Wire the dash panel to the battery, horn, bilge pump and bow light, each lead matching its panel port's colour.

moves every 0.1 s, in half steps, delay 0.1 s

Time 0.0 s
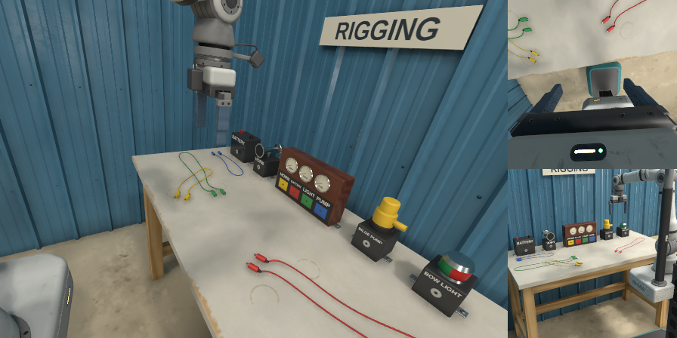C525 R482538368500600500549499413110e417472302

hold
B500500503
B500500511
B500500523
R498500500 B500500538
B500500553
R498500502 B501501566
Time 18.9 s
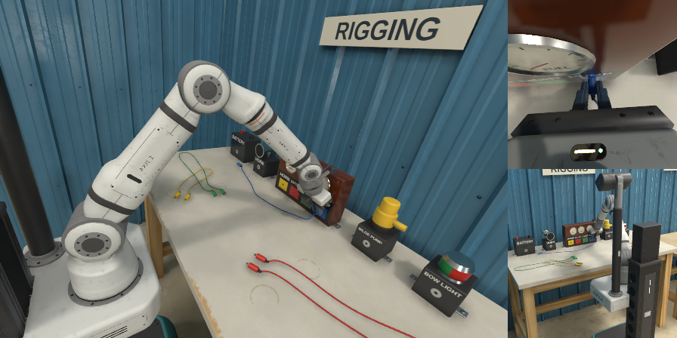C525 R574615423542586529556500417014e477516378

hold
R509502507502498498500
R500500500500498498500
R498500498
R498500498500500500500
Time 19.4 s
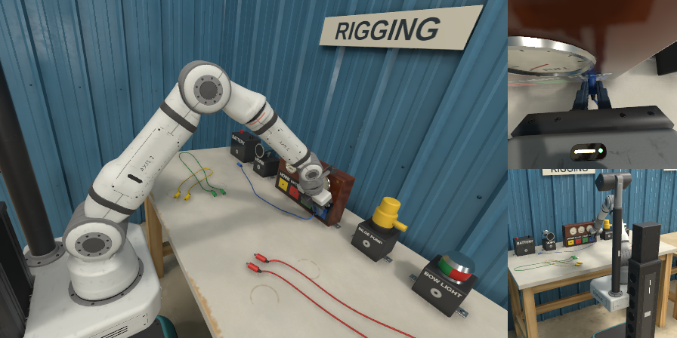C525 R574615423542586529557500418014e476515378

hold
hold
R498500498498500500516
hold
hold
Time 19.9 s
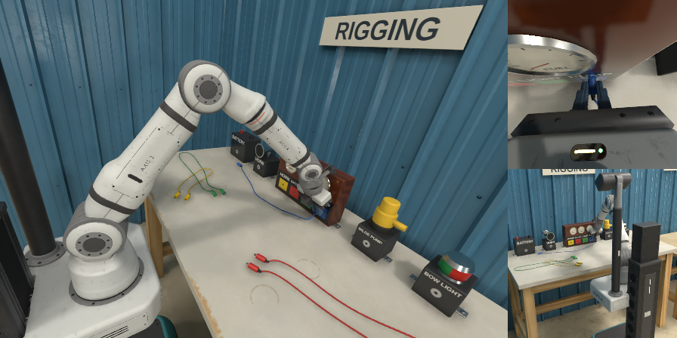C525 R574615423543586529557499418014e476515378

hold
hold
hold
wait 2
R487476493500502500524
R473454492502504500500
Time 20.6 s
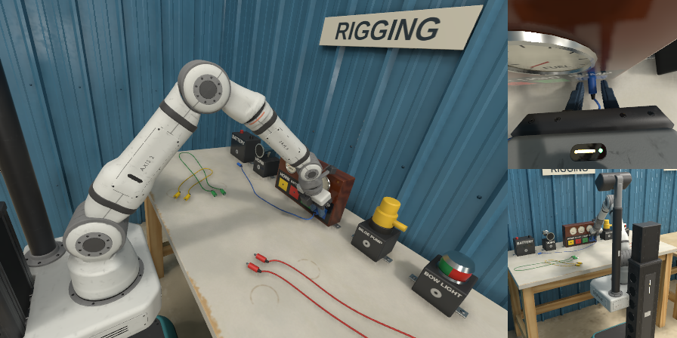C525 R574615422542586528556499417030e474514378

R446444519502508500500
R425454555500514500500
R413470584498518500500
R413484598500520500500
R417496604502520500500
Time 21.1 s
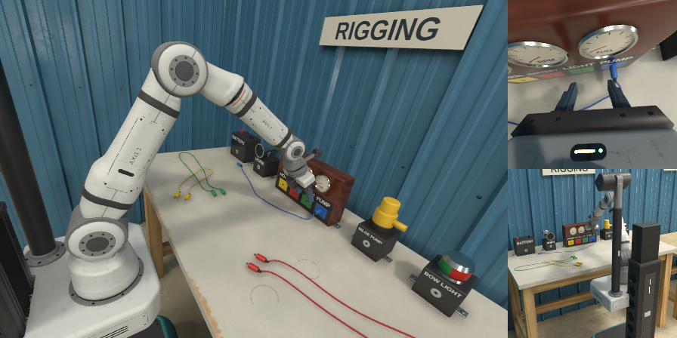C525 R557604434546586523547499412054e460508381

R418502608502520500500
R420504608500520500500
R422506608500520502500
R422508608502520502500
R422508608502520500500
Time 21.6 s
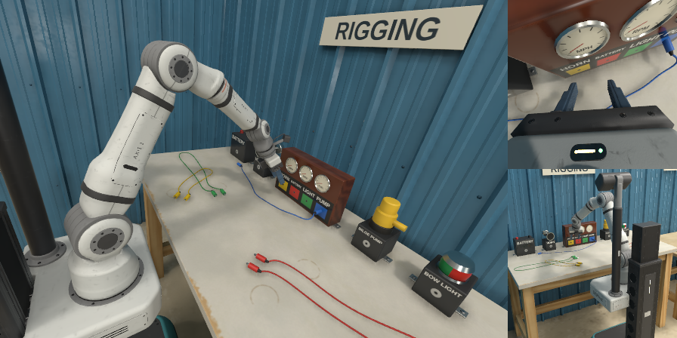C525 R536605463549586515530499405054e453510395

R422508608500520500500
R422508608500520500500
R421506606502520500500
R419508606502520500500
R422510608500520500500
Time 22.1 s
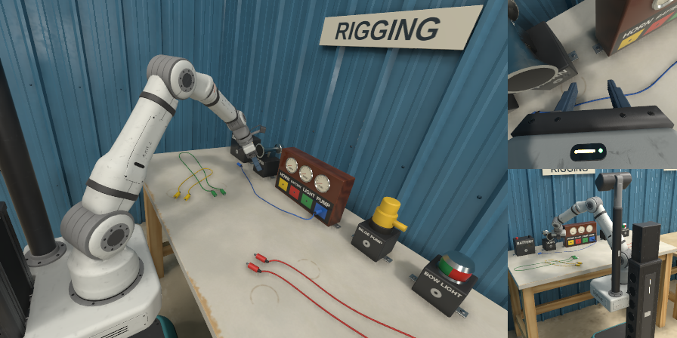C525 R518606489552585507514500401054e449517410

R422514608500518500500
R425518605502518500500
R432520595502518500500
R453526573500512500500
R472528547500508500500
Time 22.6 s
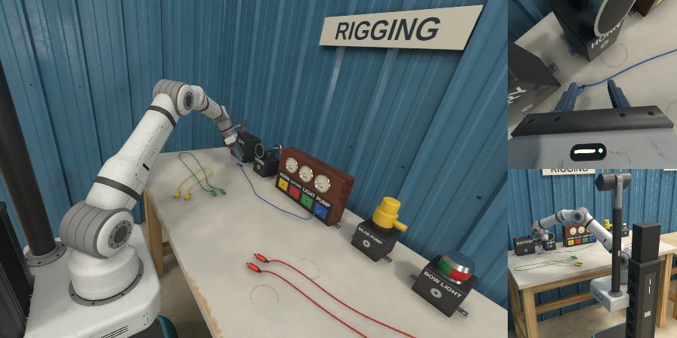C525 R497611519553585497494500400054e443539436

R490518521
R497506506
hold
R500498500
R502504502
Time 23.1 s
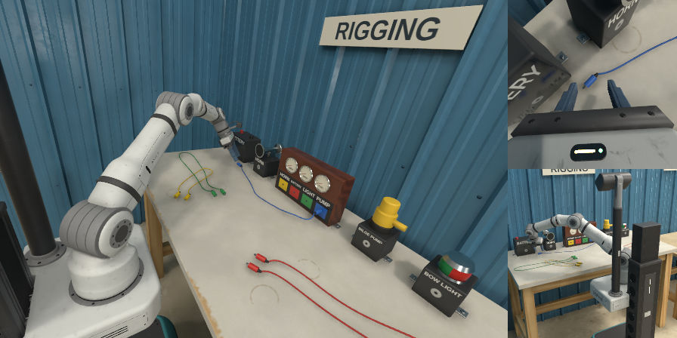C525 R495614523553585496492500400054e442542439

R514518503
R526534504
R524538502
R512530501
R504520500
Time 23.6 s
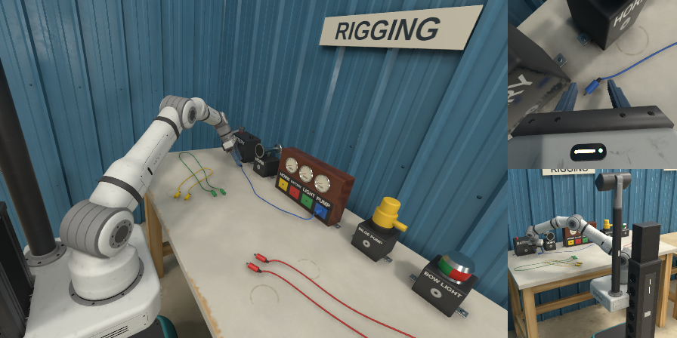C525 R499620524552585496492500400054e445546440

R502514500
R500508500
hold
hold
R500498500500500500460
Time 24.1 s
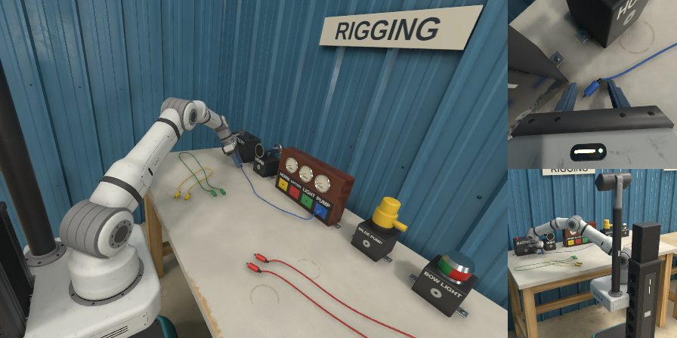C525 R500623524553585496492500400054e445547441

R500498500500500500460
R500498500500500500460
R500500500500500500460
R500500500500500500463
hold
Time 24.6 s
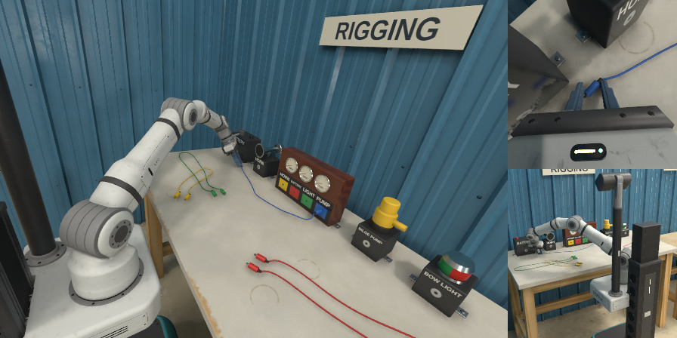C525 R500623524553585496492500400029e445547441

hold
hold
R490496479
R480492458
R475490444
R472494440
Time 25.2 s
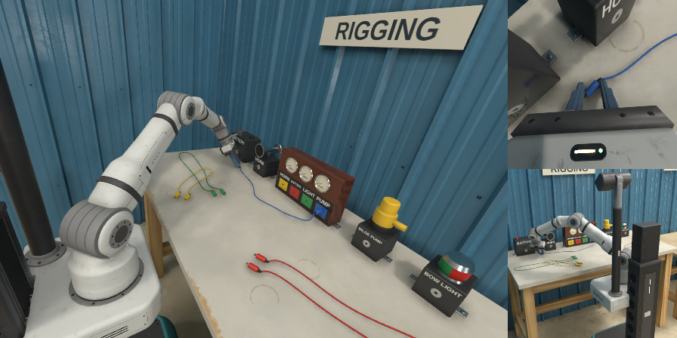C525 R496622517553585496492500400029e443539436

R472498436500502500500
R470496437
R470498437
R470500437
R472500436
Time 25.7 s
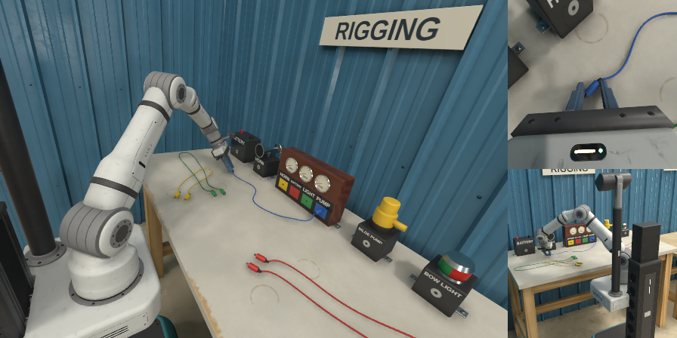C525 R489622502553585496492501400028e439528427

R472502438
R475506446
R480506456
R488504475
R495502490498500500512
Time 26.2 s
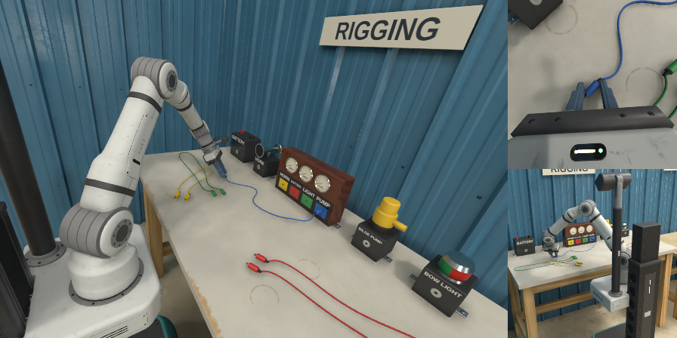C525 R482623488553585496492501400028e435519417

hold
hold
hold
hold
hold
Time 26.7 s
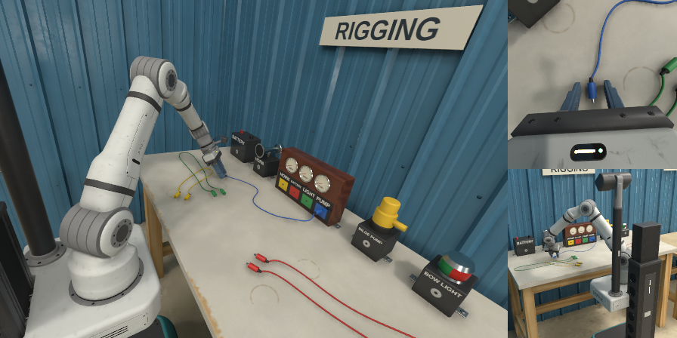C525 R482623488553585496492500400040e435519417

hold
hold
R506476499500500500490
R512454501500496500500
R518458502502478500500
R521478506500456500500
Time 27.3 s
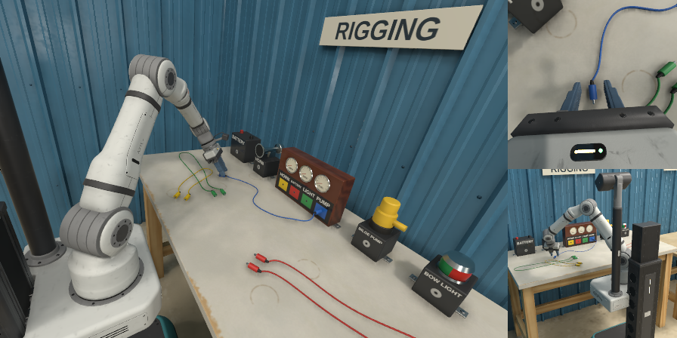C525 R484617488553585497495500400034e436516413

R517490506500440500500
R507494509500432500500
R501496508502430500500
R499498508502430500500
R501498506500432500500
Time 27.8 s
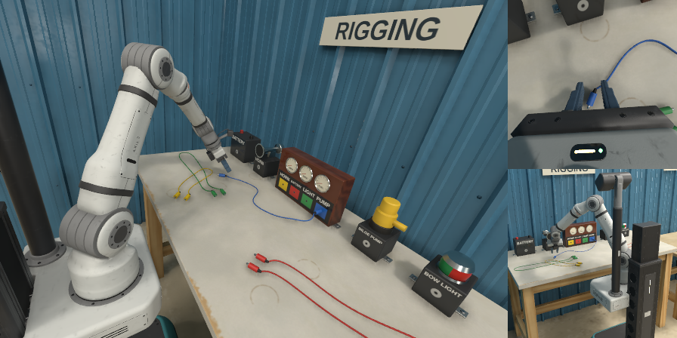C525 R486615490546585527550500413030e437510403

R499498506500436500500
R499498506500446500500
R498496504500454500500
R498498502500460500500
R498500502500462500500
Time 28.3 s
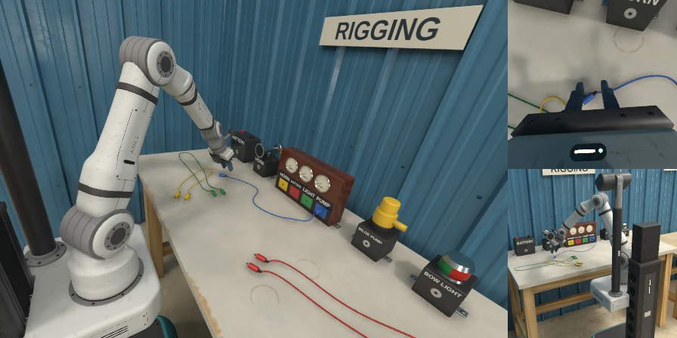C525 R486615492527585545585500448030e441508398

R498500502500460498500
R496498502500458498500
R496498502500458500500
R496498502500452500500
R496498500500442500500
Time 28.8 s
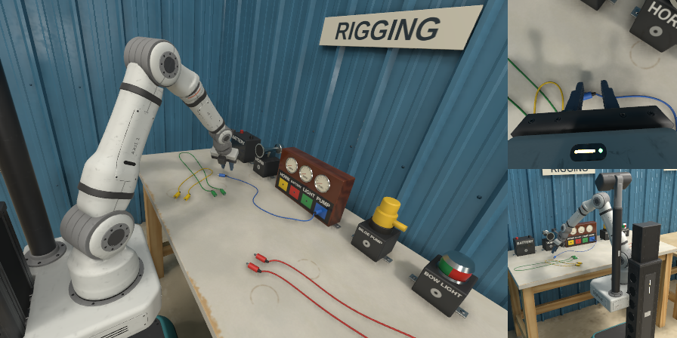C525 R485614492512585551597500478030e444508397

R494498501502432500500
R494498501502428500500
R494498499500428500500
R495498494500428500500
R495498494500428500500
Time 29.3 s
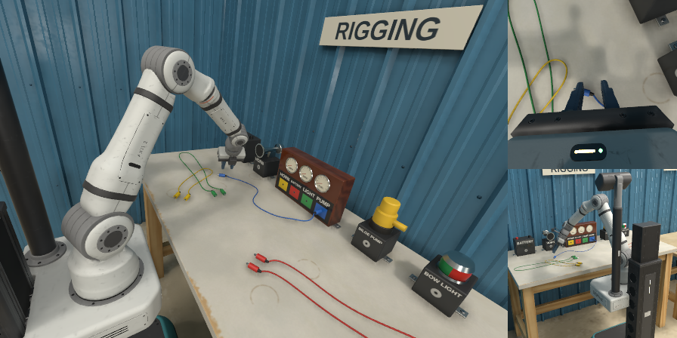C525 R484614492481585549593500536030e452512400

R497500494500430500500
R497500492500430500500
R497500490500430500500
R499498492500432500500
R499498492500434500500
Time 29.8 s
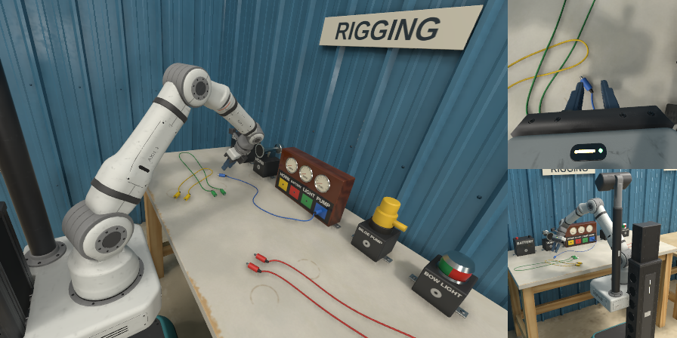C525 R483614490455585528552500585030e461520408

R501500492500442500500
R501500494500456500500
R502498496500474500500
R500498498
R500500500500498500500
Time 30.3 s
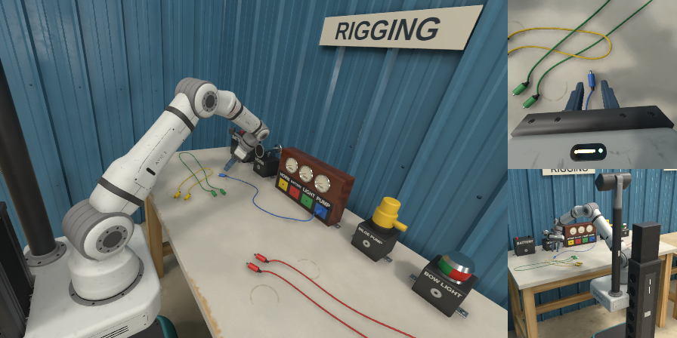C525 R484613488447585505510500600030e465528416

hold
hold
R486522499500496500500
R474542498500494500500
R476544500
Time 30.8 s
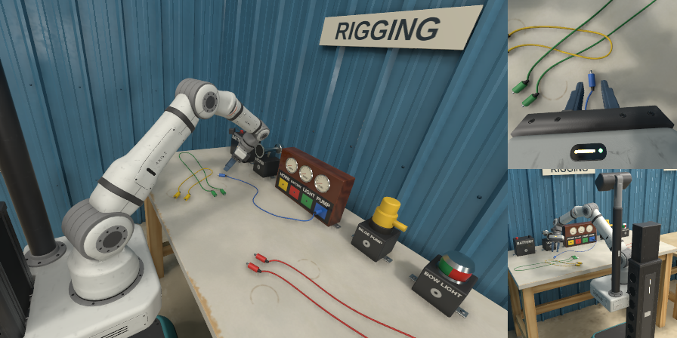C525 R482616488447585503507500600030e464529418

R488530499
R498520498
R500514500
R500508500
hold
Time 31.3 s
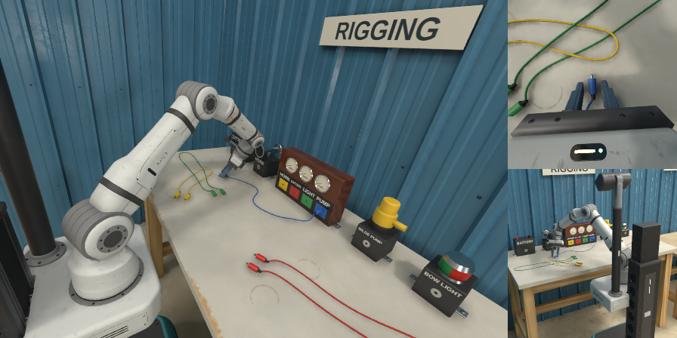C525 R480623488447585503506500600030e464531419

hold
R500498500500500500470
hold
hold
hold
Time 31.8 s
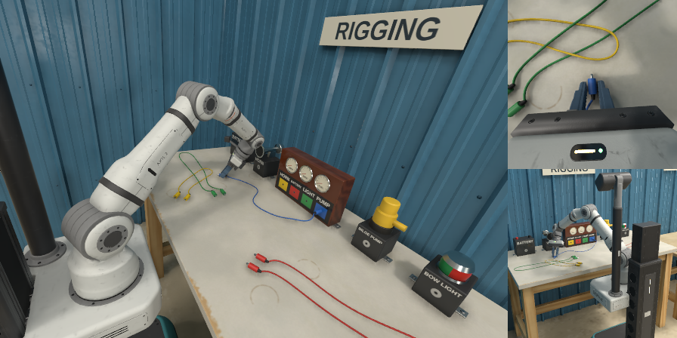C525 R480623488447585503506500600014e464531419

hold
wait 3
R504476496500506500500
R513452489500516500500
R537440462500532500500
R561444438500548500500
